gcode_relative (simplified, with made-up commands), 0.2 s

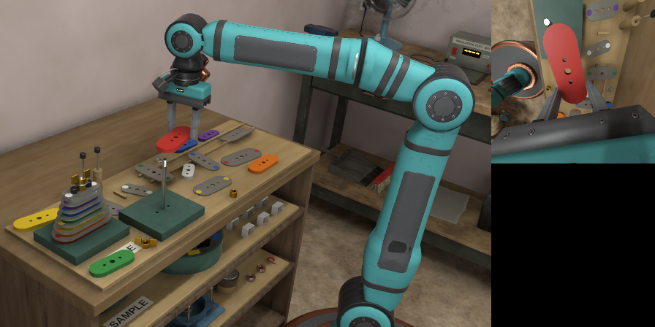R 508 244 191, 0 -1 -100, 95 32 0, 47. Camera -362 1136 772, 53 -71 -47, -76 -64 10

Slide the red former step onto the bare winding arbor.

G91 G1 X-2.1 Y33.3 Z1.2 A0.2 B-0.3 C-6.4 S38.1
